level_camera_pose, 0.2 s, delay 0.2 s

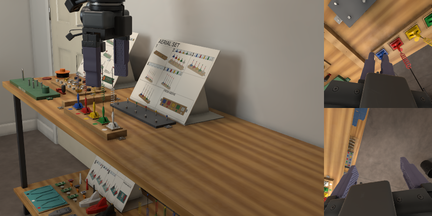R -102 168 784, 0 100 0, -40 0 -92, 94. L -257 320 1547, 0 100 0, -25 0 -97, 17. Base. Camera 1268, 1 29 96, 100 -2 0
R474542446500600500460500408094 L436580637500600500475500403017 B500500500

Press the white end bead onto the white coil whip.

L454589650500600500475500403017
